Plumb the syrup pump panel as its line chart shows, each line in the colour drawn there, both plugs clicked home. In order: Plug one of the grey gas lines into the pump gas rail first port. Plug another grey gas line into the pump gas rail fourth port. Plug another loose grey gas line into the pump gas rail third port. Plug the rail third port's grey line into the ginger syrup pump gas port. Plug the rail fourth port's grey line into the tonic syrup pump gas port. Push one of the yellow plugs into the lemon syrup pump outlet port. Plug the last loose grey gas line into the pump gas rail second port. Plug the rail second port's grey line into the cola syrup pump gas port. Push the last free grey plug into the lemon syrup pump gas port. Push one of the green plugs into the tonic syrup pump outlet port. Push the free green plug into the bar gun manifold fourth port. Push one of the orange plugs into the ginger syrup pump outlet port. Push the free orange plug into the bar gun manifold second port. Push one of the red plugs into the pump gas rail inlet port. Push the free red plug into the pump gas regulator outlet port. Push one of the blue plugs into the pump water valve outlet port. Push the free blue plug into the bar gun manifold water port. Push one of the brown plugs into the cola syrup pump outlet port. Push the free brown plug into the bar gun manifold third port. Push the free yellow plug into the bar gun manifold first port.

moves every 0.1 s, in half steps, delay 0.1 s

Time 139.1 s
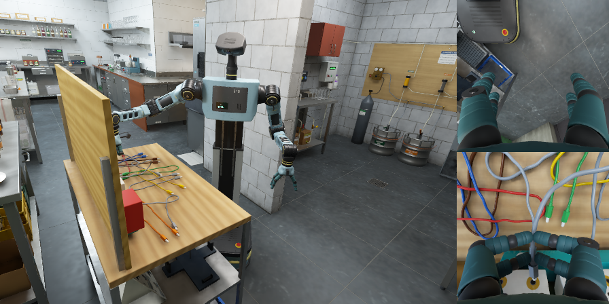C523 R353646559500600499562499422000t519493608i519507609m481509609r481490610e388591627 L588675555500600500600500495112t519566631i519434631m481434631r481566631e584619632

hold
hold
R502498500500502502500
R502496500499506504500
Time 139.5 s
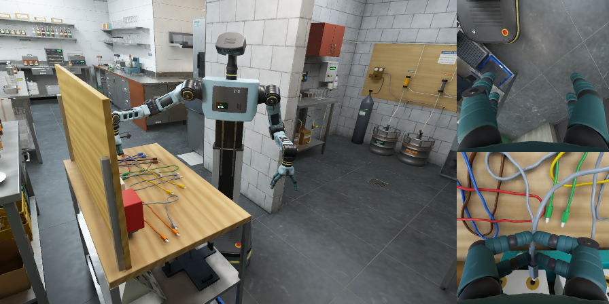C523 R353646559500600499562499422000t519493608i519507609m481509609r481490610e388591627 L588675555500600500600500495112t519566631i519434631m481434631r481566631e584619632

R500496500499508504500
R497496497
R493498494
R492500492
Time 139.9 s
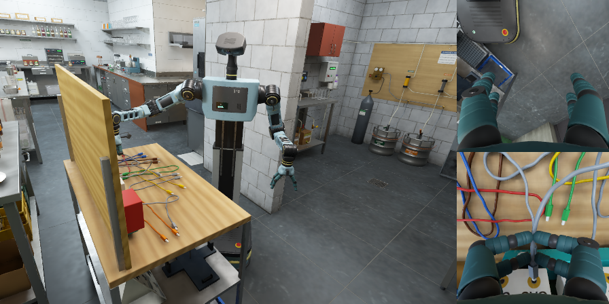C523 R353646559498600499560500420000t519493608i519507609m481509609r481490610e389592628 L588675555500600500600500495112t519566631i519434631m481434631r481566631e584619632

R492504492
R492504492
R492502492
R490498491i500489491m500487490r500513489
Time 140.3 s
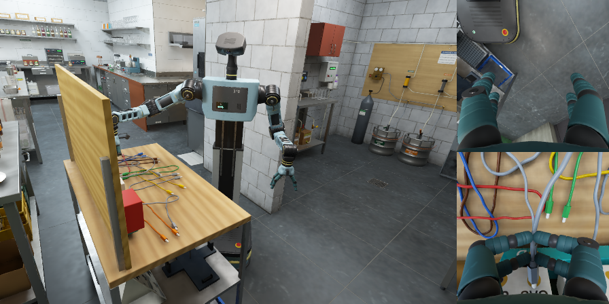C523 R351646558498600499559500420000t519493608i519507609m481509609r481490610e388591626 L588675555500600500600500495112t519566631i519434631m481434631r481566631e584619632

R488498489t500509492i500486488m500485487r500516486
R486498488t500510491i500484486m500483485r500517484
R483498486t500512490i500483484m500481483r500519481
R479498485t500513489i500481482m500480481r500521479
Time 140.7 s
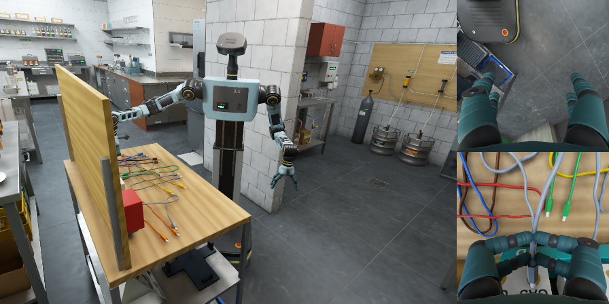C523 R351646557498600499559500420000t519493608i519507609m481509609r481490610e387591624 L588675556500600500600500495112t519566631i519434631m481434631r481566631e584619632

R478498482t500514487i500480479m500479478r500522476
R474498479
R495506495
hold
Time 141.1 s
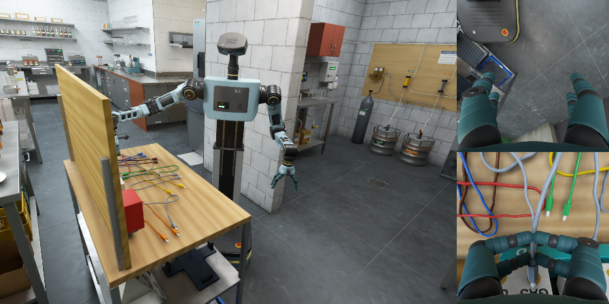C523 R350646557498600499559500419000t519493608i519507608m481509609r481491610e387590623 L589675556500600500600500495112t519566631i519434631m481434631r481566631e584619632

hold
Rr500522477
hold
hold
